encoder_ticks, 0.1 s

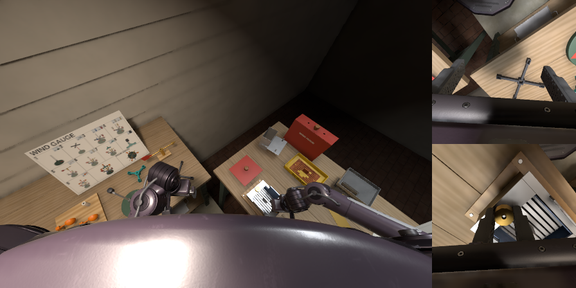R joints -7 63 -42 108 -48 -41 104, 245 -292 72, 0 0 -100, 4 100 0, 25. L joints -31 8 -16 135 -5 -103 23, 269 148 234, 0 0 -100, 0 100 0, 110. Torso joints 946. Base. Camera 121 -1 843, 54 1 -84, 1 -100 0
1969,2761,1567,3280,1497,1587,3228,25,1692,2145,1867,3586,1988,877,2310,110,946,0,0,2048

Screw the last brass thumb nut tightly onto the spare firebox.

1920,2734,1636,3274,1479,1572,3513,37,1693,2144,1867,3585,1988,876,2310,110,946,0,0,2048
